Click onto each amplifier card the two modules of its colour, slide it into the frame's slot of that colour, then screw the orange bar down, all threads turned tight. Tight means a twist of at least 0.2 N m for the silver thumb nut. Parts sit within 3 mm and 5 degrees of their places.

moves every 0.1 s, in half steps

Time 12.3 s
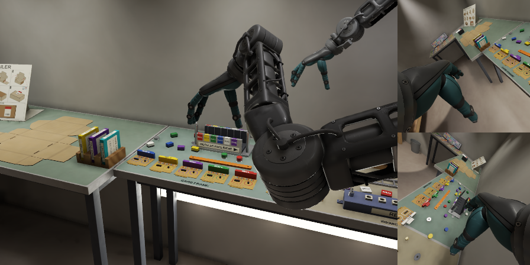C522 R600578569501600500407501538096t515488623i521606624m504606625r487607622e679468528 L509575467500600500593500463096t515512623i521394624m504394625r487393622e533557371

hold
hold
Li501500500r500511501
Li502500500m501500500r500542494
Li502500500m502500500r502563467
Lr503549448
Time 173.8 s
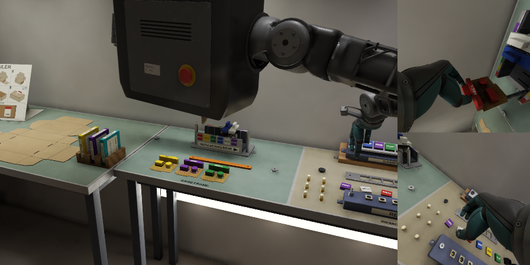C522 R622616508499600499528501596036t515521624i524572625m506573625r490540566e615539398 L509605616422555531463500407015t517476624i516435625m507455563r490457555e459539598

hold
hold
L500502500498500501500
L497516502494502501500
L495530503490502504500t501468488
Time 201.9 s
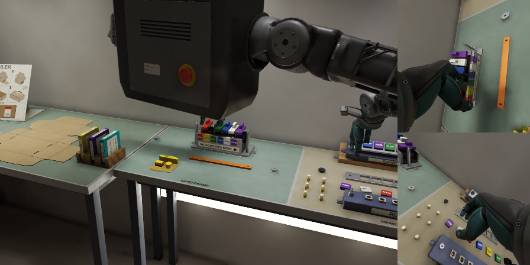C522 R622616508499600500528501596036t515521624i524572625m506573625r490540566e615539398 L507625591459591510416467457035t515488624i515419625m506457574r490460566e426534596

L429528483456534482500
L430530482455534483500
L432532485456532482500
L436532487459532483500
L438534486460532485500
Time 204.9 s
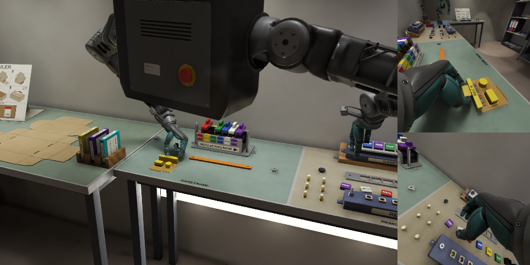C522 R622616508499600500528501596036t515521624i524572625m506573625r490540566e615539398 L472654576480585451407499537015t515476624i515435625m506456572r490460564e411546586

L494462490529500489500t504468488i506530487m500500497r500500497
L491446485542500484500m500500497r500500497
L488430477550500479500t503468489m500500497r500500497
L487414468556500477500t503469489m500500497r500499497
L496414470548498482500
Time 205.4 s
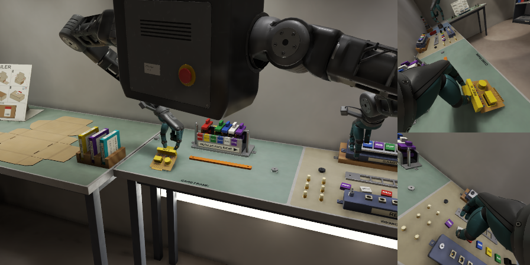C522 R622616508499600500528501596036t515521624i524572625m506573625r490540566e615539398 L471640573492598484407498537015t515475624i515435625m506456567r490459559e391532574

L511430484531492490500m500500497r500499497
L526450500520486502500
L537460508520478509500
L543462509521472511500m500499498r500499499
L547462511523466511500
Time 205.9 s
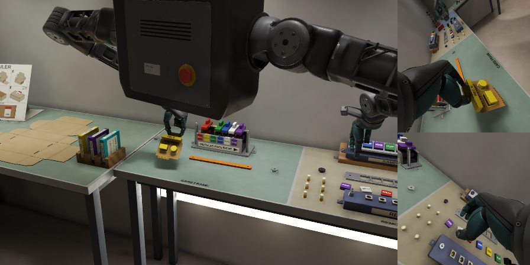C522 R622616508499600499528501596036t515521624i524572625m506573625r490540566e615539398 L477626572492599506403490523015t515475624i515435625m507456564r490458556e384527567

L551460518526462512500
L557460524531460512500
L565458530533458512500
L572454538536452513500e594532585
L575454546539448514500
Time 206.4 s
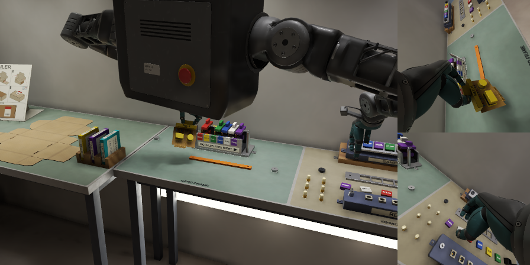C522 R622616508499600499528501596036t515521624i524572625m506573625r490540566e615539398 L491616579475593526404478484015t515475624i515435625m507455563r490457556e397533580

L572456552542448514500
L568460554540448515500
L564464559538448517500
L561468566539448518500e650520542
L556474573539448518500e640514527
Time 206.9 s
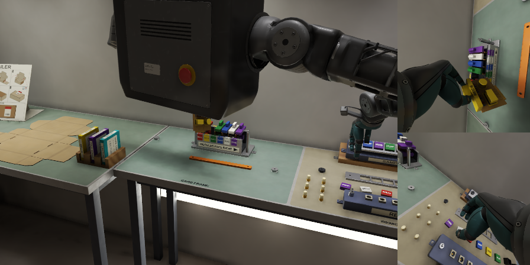C522 R622616508500600499528501596036t515521624i524572625m506573625r490540566e615540398 L507606594448577538425480438015t515475624i515435625m507455563r490457556e433540596

L552480578539450518500e629514512
L546488582536450518500e616514502
L534504571534454517500e614490498
L522520555530462515500e607468495
L511520533520476509500e577464495
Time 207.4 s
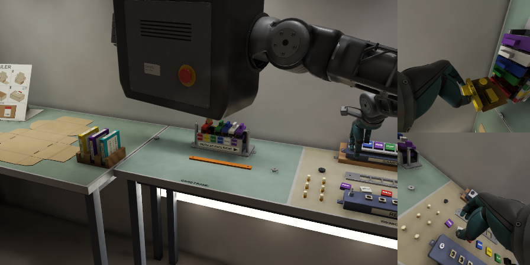C522 R622616508499600499528501596036t515521624i524572625m506573625r490540566e615540398 L516604612424556532458496409015t515475624i515435625m507455563r490457556e463539597

L502510515509490504500
hold
hold
hold
L500518500498498501500
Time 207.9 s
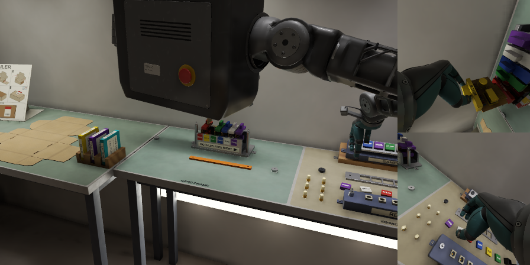C522 R622616508499600500528501596036t515521624i524572625m506573625r490540566e615539398 L516605614422554531462499407015t515475624i515435625m507455563r490457556e467537597

L498536501
L500546500
L500542500
L500534500
L500526500
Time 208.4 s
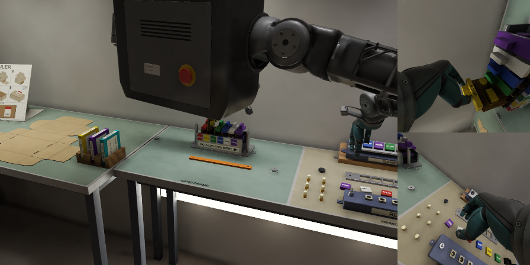C522 R622616508499600499528501596036t515521624i524572625m506573625r490540566e615539398 L516614614421553530464498407015t515475624i515435625m507455563r490457556e469543595

L500518500
L500516500
L500516500
L502516499e510504496
L503510501
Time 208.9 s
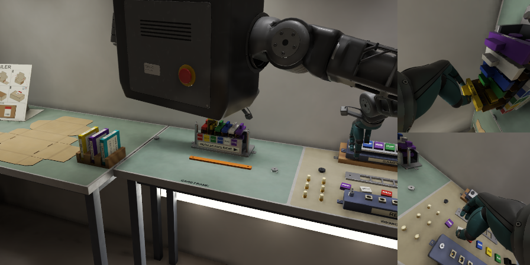C522 R622616508499600500528501596036t515521624i524572625m506573625r490540566e615539398 L516619614421553530463498407015t515475624i515435625m507455563r490457556e470545594

hold
hold
hold
L500512500
L500526500
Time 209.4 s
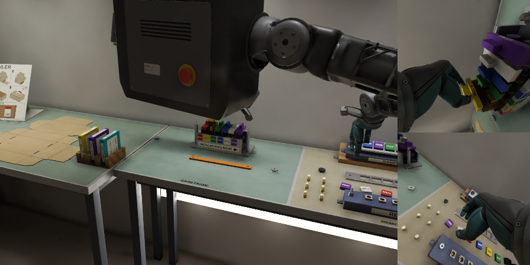C522 R622616508499600500528501596036t515521624i524572625m506573625r490540566e615539398 L516621614421553530463498407015t515475624i515435625m507455563r490457556e471545594

L499540498
L500544500
L500542500
L500534500
L500518500
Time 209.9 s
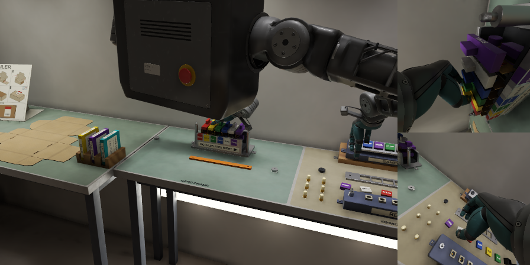C522 R622616508499600499528501596036t515521624i524572625m506573625r490540566e615539398 L516630614421553530463498407015t515475624i515435625m507455563r490457556e473551592

hold
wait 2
Lt501483496i503516495
L500498500t500501500i500501500
L500496500t500502500i500498500
L500492500t500504500i500496500
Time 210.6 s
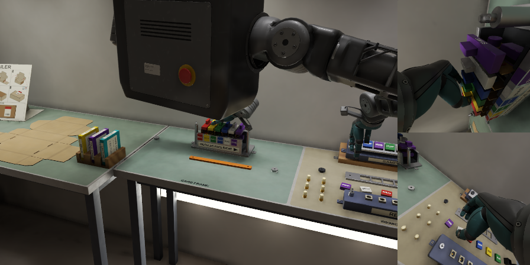C522 R622616508499600500528501596036t515521624i524572625m506573625r490540566e615539398 L516630614421553530463498407019t515478624i515433625m507455563r490457556e473551592

L500480500t500508500i500489500m500501503r500501502
L500466500t500512500i500485500m500500506r500501505e496476509
L498456501t500508500i500490500m500500506r500502507
L498454501t500503500m500500506r500502506
L499470498m500501505r500501505
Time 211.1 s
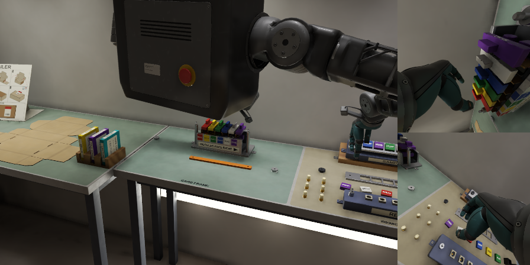C522 R622616508499600500528501596036t515521624i524572625m506573625r490540566e615539398 L516621614421554530463498407036t515489624i515419625m507456571r490460564e471546594

Lt500499500
Lm500500502
hold
hold
Lt500501500i500498500
L500500500t500506501i500492501
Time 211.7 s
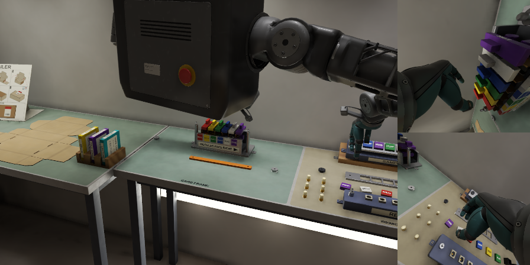C522 R622616508499600500528501596036t515521624i524572625m506573625r490540566e615539398 L516620614421553530463498407036t515488624i515418625m507456574r490460566e471546594

Lt500514501i500484501
Lt500520499i500480498
Lt500517498i500485497
hold
Lt500504499
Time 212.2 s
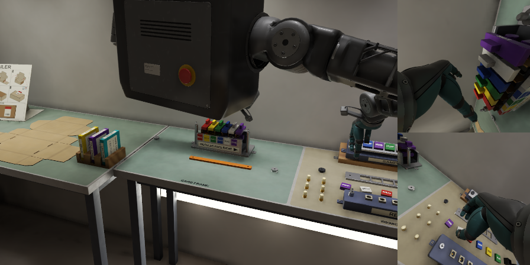C522 R622616508499600500528501596036t515521624i524572625m506573625r490540566e615539398 L516620614421553530463498407071t515512623i515395624m507456574r490460566e471546594

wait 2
Rt500499500i500502501m500499499
Rt500492501i499510502m500490495
Rt500480501i496521501m499475477
Rt500472499i493527498m500475463
Rt501476498i494521497m499486463
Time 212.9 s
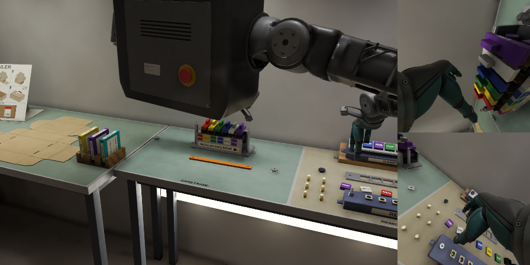C522 R622616508499600500528501596054t515502625i520594627m505548601r490540566e615539398 L516620614421553530463498407072t515512623i515394624m507456574r490460566e471546594

Ri498511497m501496475
Rt500494499i498504499
Rm501499494
hold
hold
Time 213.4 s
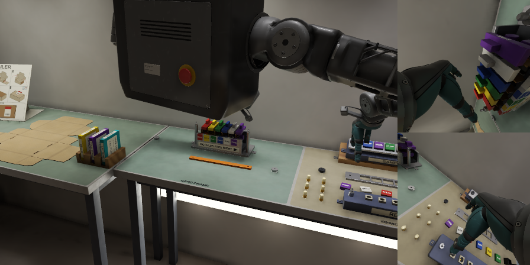C522 R622616508499600500528501596072t515488623i515606624m506543574r490540566e615539398 L516620614421553530463498407072t515512623i515394624m507456574r490460566e471546594

hold
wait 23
R481500511500502500500t500505501i500496501 L502474499499500498500t500498501i500502501
R462502526t500516501i500482499 L503448493497500495500t500489501i500512502
R434512542500502500500t500515500i500483498 L509418480495498484500t500488501e480444517
R420522553t500512495i500486490 L514408461492498475500t500487501i500513498e483420518
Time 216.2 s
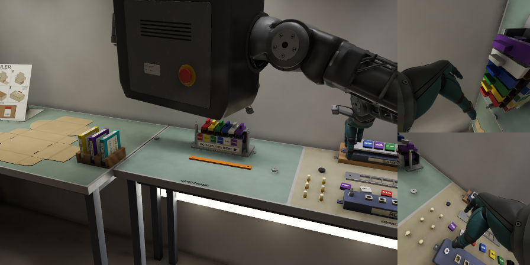C522 R615617512499600499529501596050t515501624i515589623m506543574r490540566e612552400 L517612612423558529464498407059t515504624i515405626m507456574r490460566e468540596

R412530559500502500500t500510489i500488484 L521408438489500471500i500511491e494406513
R413532560t501511484i501489487 L517428420488500470500i501513483e504410507
R413536558500502500500t501510487i501497493 L504460404488500470500t500500497i501510485e511424498
R415538557500502500500t500505493i500498499 L488490400487498471500t501496492i501504492e505438497
R413540558500504500500t500503498 L462528411487498471500t501490485i501503498e487468501
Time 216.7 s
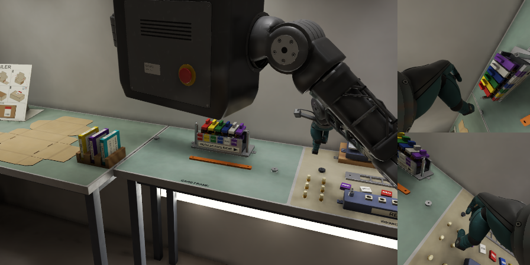C522 R593625527499600499531501595028t516517607i516576608m506543574r490540566e601580414 L520598591442578523463499407039t516494623i516423608m507456574r490460566e468520597

R415540557t500501500i500497500 L442554432487498471500t500489484e462500507
R413540558t500505499i501494498m500500498r500500499 L430576454488498470500t500492491i500501500e431536514
R415542557500502500500t500501500i500499500m499500500r500500501 L428586471488500470500t499498503i500506499m500500499r500500499
R415542557i500502500m500500501r500500501 L431592483488500470500t500500501i500501500m500500501r500500501
R417544556500502500500 L435594493487500468500t500498497i500503499m499500500r500499500e392560496
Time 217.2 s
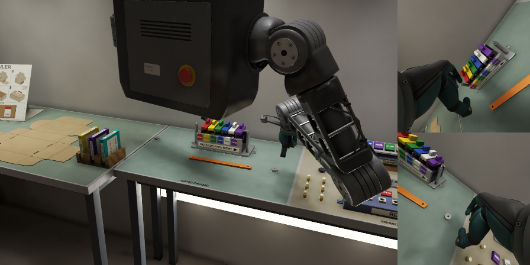C522 R572635541499600499533501594024t516520606i517573607m506543574r490540566e587596431 L505616580464592514464500407026t516483612i517428607m507456574r490460565e452527600

R417546556500502500500i500501500 L442600498487498468500t501489494i501508497m500500498r500499498e376578484
R417546556 L447604502487500468500t501483494i502514494m500500497r500500497e369582470
R418548554502502499500 L458608504488500470500t500501499i499495501m500500501r500501501e379580459
R422550552502502499500 L466606506488500470500e399568454
R436548541500502500500 L478592506491500473500r500500502e431552460
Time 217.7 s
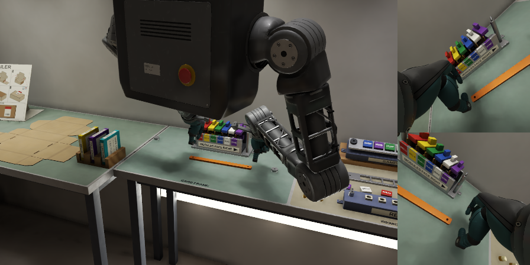C522 R551647555500600500534500594025t516519607i517574607m506543574r490540566e572603446 L494642579490599503465499406019t516477606i517428607m506456574r490460565e423545592

R455540530500502500500 L487570506494500478500
R479522515 L498540504496500486500
Lt500501500
L503502501
R502500499
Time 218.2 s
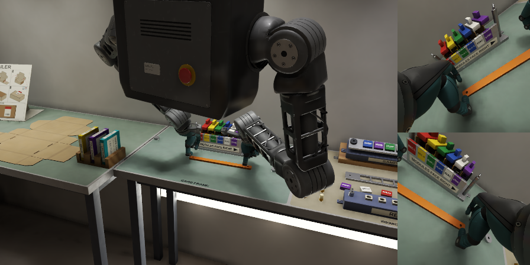C522 R545652559500600500535500594025t516519607i517574607m506543574r490540566e567604450 L492652580500600500464500407025t516480606i516425607m506456574r490460566e418550589

hold
hold
R502524499t501505500i501495501 L500522500500498500500t501496500i501505501
R502544499 L500542500498498501500
R501546497i500495500 L500544500i501505500
